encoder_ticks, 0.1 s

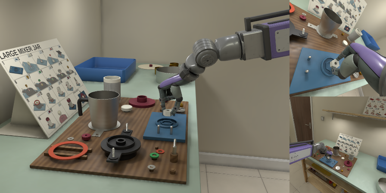R joints -5 77 36 -27 -49 48, 655 6 77, 0 0 -100, 87 -50 0, 6, tips 15 27 121, 15 65 123, 7 32 71, -8 28 65, -17 31 57. Torso joints 694. Base. Camera 601 928 406, 14 -95 -30, -99 -15 2
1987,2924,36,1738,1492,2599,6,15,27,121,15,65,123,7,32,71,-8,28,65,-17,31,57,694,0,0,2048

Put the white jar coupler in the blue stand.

1991,2909,40,1728,1507,2607,0,16,42,117,17,51,119,7,33,70,-8,28,63,-16,31,57,694,0,0,2048
